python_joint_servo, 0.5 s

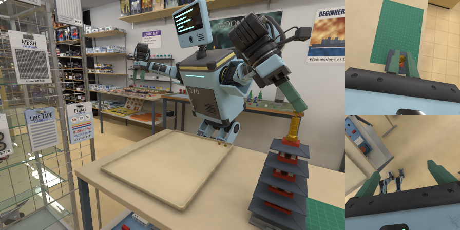R joints 132 60 -76 119 -79 104 -119, 438 -278 314, 17 0 -98, 0 -100 -1, 110. L joints 145 53 -122 45 69 -98 -88, 516 722 316, -20 60 -77, 95 32 0, 14. Torso joints 403. Base. Camera 976 865 386, -58 -78 -25, -81 59 3
right.servo_j([2.299, 1.040, -1.333, 2.078, -1.378, 1.815, -2.069])
right.gripper.move(0.110)
left.servo_j([2.525, 0.932, -2.135, 0.785, 1.196, -1.703, -1.539])
left.gripper.move(0.014)
torso.move(0.403)
base.move(0.000, 0.000, 0.000)

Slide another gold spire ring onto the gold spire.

right.servo_j([2.299, 1.039, -1.334, 2.077, -1.378, 1.815, -2.069])
left.servo_j([2.507, 0.946, -2.130, 0.806, 1.194, -1.692, -1.518])
left.gripper.move(0.000)
